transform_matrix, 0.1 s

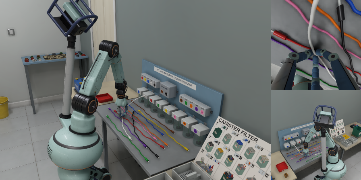R 307 205 20, 0 0 -100, 9 -100 1, 9, tips 0 -15 147, 10 2 148, -12 6 148. Base. Camera -396 -1257 871, 46 81 -37, 87 -49 0
matrix: 0.996 0.091 0.002 0.307 0.091 -0.996 -0.005 0.205 0.001 0.005 -1.000 0.020; gripper: 0.009; thumb: 0.000 -0.015 0.147; index: 0.010 0.002 0.148; middle: -0.012 0.006 0.148
base: 0.000 0.000 0.000

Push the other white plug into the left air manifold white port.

matrix: 0.996 0.093 0.001 0.307 0.093 -0.996 -0.006 0.206 0.001 0.006 -1.000 0.019; gripper: 0.031; thumb: 0.000 0.018 0.124; index: -0.028 -0.016 0.109; middle: 0.028 -0.016 0.108
